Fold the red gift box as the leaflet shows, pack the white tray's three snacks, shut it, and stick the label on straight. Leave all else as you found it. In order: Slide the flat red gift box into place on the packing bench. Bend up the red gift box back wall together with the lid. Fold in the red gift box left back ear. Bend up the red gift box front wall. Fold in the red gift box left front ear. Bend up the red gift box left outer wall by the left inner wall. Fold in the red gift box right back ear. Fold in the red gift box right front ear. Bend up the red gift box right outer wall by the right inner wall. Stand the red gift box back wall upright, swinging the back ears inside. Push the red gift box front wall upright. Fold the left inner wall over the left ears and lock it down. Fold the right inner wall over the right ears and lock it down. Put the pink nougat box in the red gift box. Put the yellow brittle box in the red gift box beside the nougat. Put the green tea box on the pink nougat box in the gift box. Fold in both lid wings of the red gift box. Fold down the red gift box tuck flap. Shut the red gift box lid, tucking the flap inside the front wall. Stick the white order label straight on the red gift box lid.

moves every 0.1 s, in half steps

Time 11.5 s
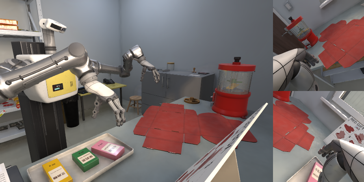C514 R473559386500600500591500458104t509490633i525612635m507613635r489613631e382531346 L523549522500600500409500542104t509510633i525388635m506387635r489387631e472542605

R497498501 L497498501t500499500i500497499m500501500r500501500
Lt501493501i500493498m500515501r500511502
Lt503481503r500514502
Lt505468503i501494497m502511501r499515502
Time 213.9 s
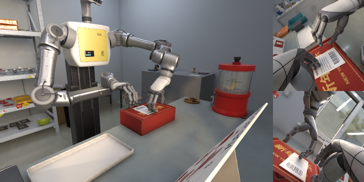C514 R495560431540579452551438440027t515527635i525570635m507570635r488570631e385553432 L525563434509598518570481569069t512492634i525406635m506405635r488406631e547493526

R493514489502500501500t501507499
R498518496
R500514500 L499514509
L490514520m498493502
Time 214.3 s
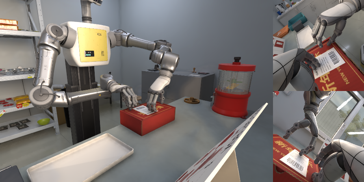C514 R495564430540579453551439440022t515531634i525570635m507570635r488570631e383553432 L525563435509598517570481569070t512492634i525406635m505405635r488406631e547493526

R500502500 L482514529
L477514533m500494502
L473514535m500495502
L473514535m501496502
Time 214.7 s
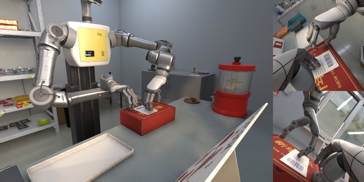C514 R495564430539579453551439440021t516532634i525570635m507570635r488570631e383553432 L521564440509598517569481570070t512492634i525406635m502404635r488406631e549493531

L473514535m502496502
L475512536m503497502
L479512530m504497502
Rt500498500 L488512519m504498502
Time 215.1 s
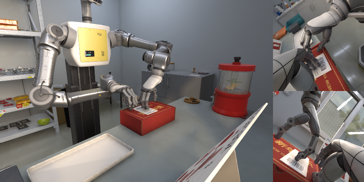C514 R495564430539579453551439440021t516532634i525570635m507570635r488570631e383553432 L517564445509598517569481570070t512492634i525406635m504404636r488406631e551494535

Lm504498502
Lm504498502
Lm505498502
hold
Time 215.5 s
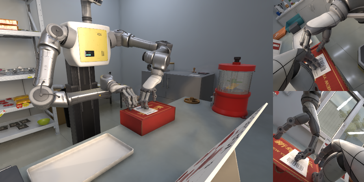C514 R495564430539579453551439440021t516532634i525570635m507570635r488570631e383553432 L517564445509598517569481570069t512492634i525406635m506406636r488406631e551494536

hold
R501500503
Rt500498501 Lm502497501
Lm501497501
R502500501
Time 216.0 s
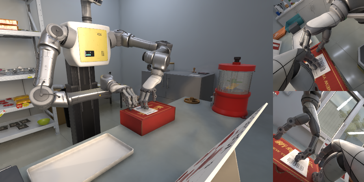C514 R495564430539579453551439440021t516532634i525570635m507570635r488570631e383553432 L517564445509598518569481570069t512492634i525406635m509407636r488406631e551494535

hold
R500496500t499496500i500502500m500502500r500502500 L500506507t500502500i500499500m500495501r500499500
R500474500t499491500i500505500m500505500r500506500 L500484507t499503500i500497500m499492501r500497500
R497450498500498500500t498487500i500508500m500508500r500509500e511486483 L504460509e507468497
R485440486502490504500i500510500m500510500r500510500e489470460 L519444519500496500500m499498500
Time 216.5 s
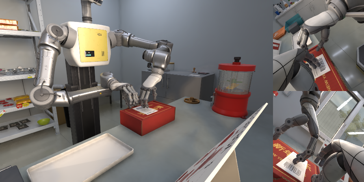C514 R495559430540579454552439440034t514524634i525575635m507574635r488575631e384552431 L517560446509598519569480570076t511494634i525404635m508400636r488403631e552491536

R471444470505480508500t499492499i500511500m500511500r500511500e461454441 L536444534494492501500m499503499
R461454460505472510500t499492499i500511500m500511500r500511500e434436429 L557454549491488504500
R459464456507466511500t499491500i500511500m500511500r500511500e420420425 L571462560487486506500
R457468452507466511500t499492500i500509500m500509500r500508500e411406427 L579464565486484508500m500501500
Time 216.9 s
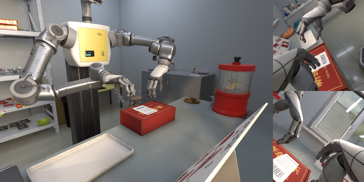C514 R488549422541584465567446449059t512513634i525589635m507588635r488589632e372539417 L528550455506599513564486576075t511495634i525404635m507402635r488403631e557485551

R457470452509466512500i500505500 L580466568487484506500
R458468450509466512500 L578466567485484505500
R458468450508466510500 L575468565485484505500
R458470453508468510500 L568472558488486504500
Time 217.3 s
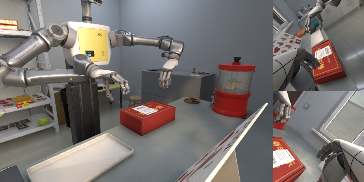C514 R480543412541589480582455465069t512509634i525593635m507594635r488594632e354516405 L545543468501600502554498584075t511495634i525404635m507403636r488403631e559481574

R464474459508472510500 L557478549491488504500
R478484475506482506500 L533486527
R492494490 L511494509499498502500
hold
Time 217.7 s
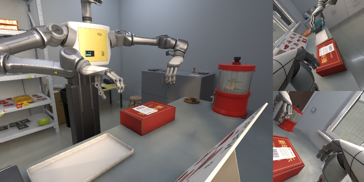C514 R475540407539592489588460475069t512509634i525593635m507594635r488594632e346500401 L553540474499600497550503587075t511495634i525404635m507403636r488403631e559480583

hold
L465510481505506496500e503504464
L433522461510512495500e505510435
R497500501 L410530444514514492500e503518408
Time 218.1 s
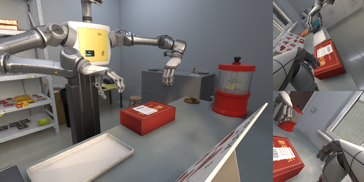C514 R475540407539592489588460475069t512509634i525593635m507594635r488594632e346501401 L548542472500600500552500585075t511495634i525404635m507403636r488403631e559480576

L401534439514516492500e497524397
L394534435514518492500
L395534438514518492500
L400534441512516491500
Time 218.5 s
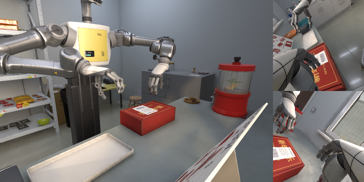C514 R475540407539592489588460475069t512509634i525593635m507594635r488594632e346501401 L525550457507599512563487577075t511495634i525404635m507403636r488403631e558485554

L409536446512514491500
L438538464509510494500
L468542483
L489540498500502500500
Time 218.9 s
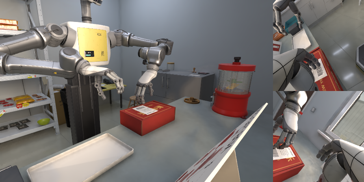C514 R474540406539592489588460475069t512509634i525593635m507594635r488594632e346501401 L512559448512598518567478571075t511495634i525403635m507403636r488403631e553491538

L498532503
L500526504
L501520503
L501512503
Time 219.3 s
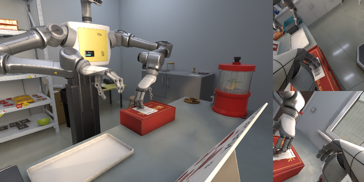C514 R475540407539592489588460475069t512509634i525593635m507594635r488594632e346501401 L511564448512598518568479570074t511495634i525404635m507405635r488403631e552494537

Lm499498501
Lm499497501
L504510505i500498500m499496501
L511508497m499495502e498494492
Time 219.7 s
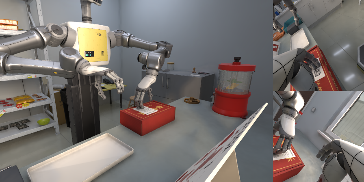C514 R474540407539592489588460475069t512509634i525593635m507594635r488594632e346501401 L511564448511598517568480570073t511495634i525405635m507406634r488403631e552495538

L521508489
L525508482i500498500m499495502
L524510484m498494502
L517510492i499499500m498493502
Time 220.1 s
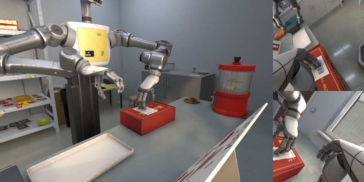C514 R474540407539592489588460475069t512509634i525593635m507594635r488594632e346501401 L515564445511598517569480570074t511495634i525403635m507406635r488403631e551493535

hold
Lm497492502
Lm497491502
L505506503
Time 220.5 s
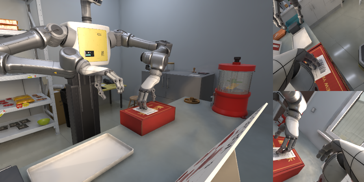C514 R474540407539592489588460475069t512509634i525593635m507594635r488594632e346501401 L515564444511598516569480570074t511495634i524402635m506405635r488403631e551493535

L507484504m498491502
L509460508i500501500
L522446518497494501500m500498500
L537442535493490503500m502505499
